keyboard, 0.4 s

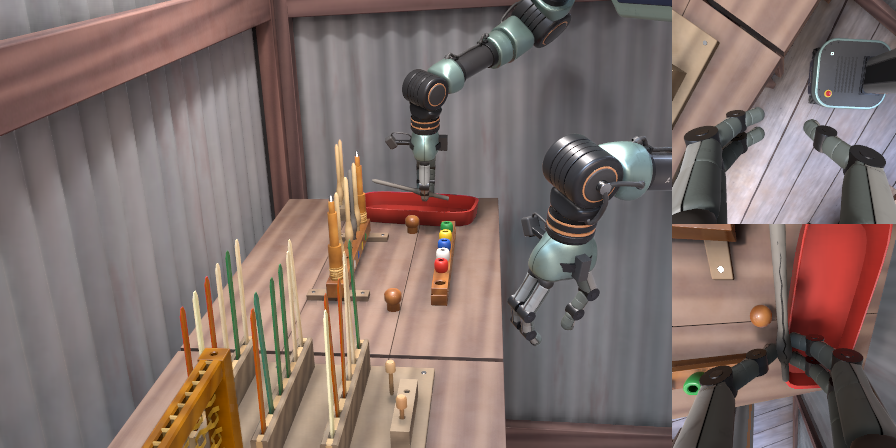R 156 525 1577, -1 98 21, 15 -21 97, 8, tips 0 -14 144, 12 12 146, -12 12 147. L 252 506 919, -8 98 21, 94 0 35, 41, tips 0 30 146, 12 -28 147, -12 -28 146. Base. Camera 613, -2 35 94, 100 7 0

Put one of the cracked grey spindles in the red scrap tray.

R> d22 f27 w55 k1 e9 l12 x8
